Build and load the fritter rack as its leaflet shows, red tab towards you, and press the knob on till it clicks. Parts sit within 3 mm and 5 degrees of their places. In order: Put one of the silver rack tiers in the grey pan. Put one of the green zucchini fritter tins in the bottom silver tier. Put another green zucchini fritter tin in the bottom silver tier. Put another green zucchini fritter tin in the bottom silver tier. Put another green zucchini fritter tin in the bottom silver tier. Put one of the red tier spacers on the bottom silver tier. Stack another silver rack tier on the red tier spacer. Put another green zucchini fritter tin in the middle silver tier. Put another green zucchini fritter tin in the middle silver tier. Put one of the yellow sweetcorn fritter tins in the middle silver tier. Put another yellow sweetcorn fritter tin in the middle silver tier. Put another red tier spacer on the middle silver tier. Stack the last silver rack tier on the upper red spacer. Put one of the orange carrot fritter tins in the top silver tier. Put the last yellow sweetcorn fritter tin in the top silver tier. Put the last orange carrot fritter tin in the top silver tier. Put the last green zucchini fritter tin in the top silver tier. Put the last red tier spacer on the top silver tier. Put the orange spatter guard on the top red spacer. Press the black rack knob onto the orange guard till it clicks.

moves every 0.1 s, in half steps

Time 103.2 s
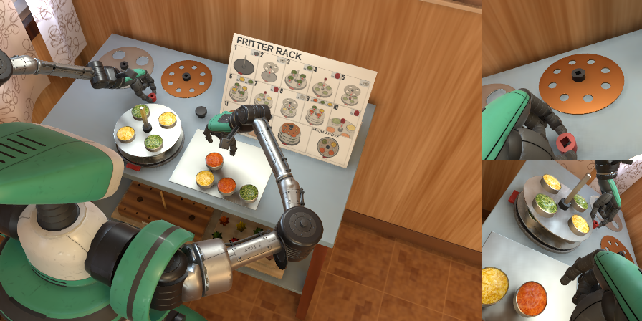C556 R487782451501600500419501559042t515507625i515585626m506544574r490540566l479539559e530737359 L427797511539591487469500405009t515469624i515435625m507456564r490459558l478459552e351703448

L449416455500512500500
L442414447500516500500
L449412442499516502500r500499499l500499499
L474416431497516500500
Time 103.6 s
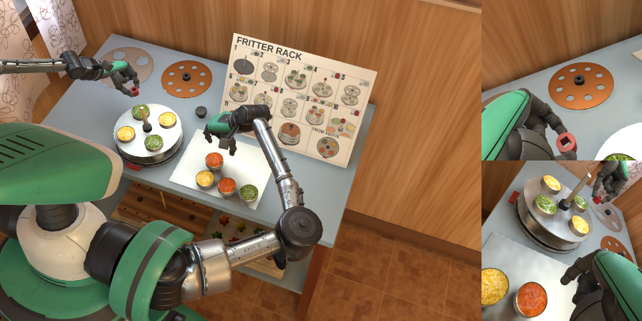C556 R487782451501600500419501559042t515507625i515585626m506544574r490540566l479539559e530737359 L416780502537591485460501408009t515469624i515434625m507455563r490458557l478458551e328701438

L504422423497518500500
L533434416499518502500
L550440414500516500500
L556446414498514499500
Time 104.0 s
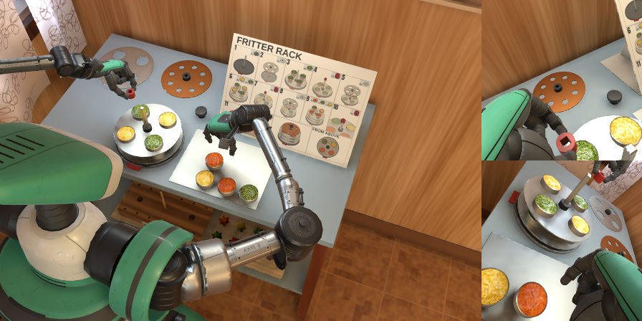C556 R487782451501600500419501559042t515507625i515585626m506544574r490540566l479539559e530737359 L421765485536591480450501413009t515469624i515434625m507455563r490458556l478458551e321697432

L552452421497514500500
L540472439497512500500
L526494462500508500500
L511502483
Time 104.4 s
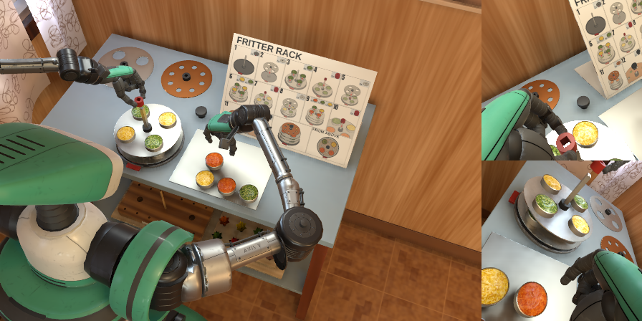C556 R487782451501600500419501559042t515507625i515585626m506544574r490540566l479539559e530737359 L429759473534591477444500417009t515469624i515434625m507455563r490458556l478458551e323693431

hold
hold
L500500500
hold
L501502498
